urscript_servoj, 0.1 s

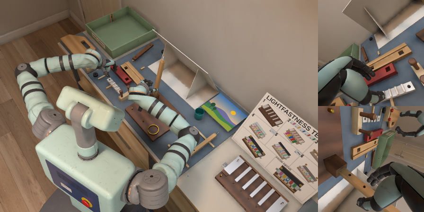R joints 80 18 -60 97 46 -99 24, 569 76 166, 75 -39 -54, 38 91 -14, 38, tips 13 14 104, 18 64 105, 5 64 105. L joints 62 85 -48 114 85 -76 73, 537 320 153, 0 0 -100, -100 0 0, 36, tips 13 -15 105, 18 -63 105, 4 -64 105. Torso joints 204. Base. Camera -150 -394 1192, 50 30 -81, 53 -85 1
servoj([1.3904, 0.3155, -1.0516, 1.6895, 0.8023, -1.7222, 0.4249]) # right
rq_move(136) # right
set_thumb([0.013, 0.014, 0.104]) # right
set_index([0.018, 0.064, 0.105]) # right
set_middle([0.005, 0.064, 0.105]) # right
servoj([1.0757, 1.4758, -0.8382, 1.9919, 1.4812, -1.3228, 1.2693]) # left
rq_move(140) # left
set_thumb([0.013, -0.015, 0.105]) # left
set_index([0.018, -0.063, 0.105]) # left
set_middle([0.004, -0.064, 0.105]) # left
set_torso([0.204])
set_base([0.000, 0.000, 0.0000])

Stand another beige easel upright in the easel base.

servoj([1.2904, 0.4683, -0.9593, 1.9047, 0.9934, -1.7909, 0.4800]) # right
rq_move(137) # right
set_thumb([0.013, 0.015, 0.104]) # right
set_middle([0.004, 0.064, 0.106]) # right
servoj([1.0773, 1.4756, -0.8382, 1.9928, 1.4818, -1.3253, 1.2711]) # left
set_index([0.018, -0.063, 0.106]) # left
set_base([0.000, 0.000, 0.0005])
